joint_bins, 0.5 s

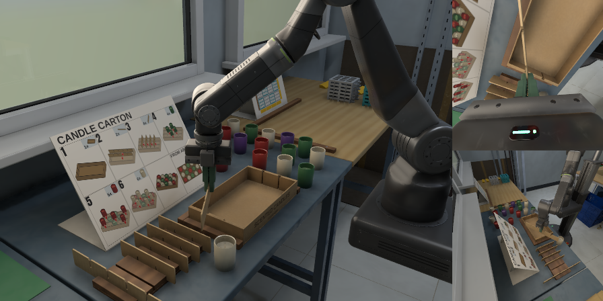R joints -39 43 86 0 51 98, 492 268 121, 0 0 -100, -86 -51 0, 2. Torso joints 482. Base. Camera -53 966 625, 53 -74 -41, -81 -58 1

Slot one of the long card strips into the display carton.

159 116 155 127 115 171 0 128 128 128 128
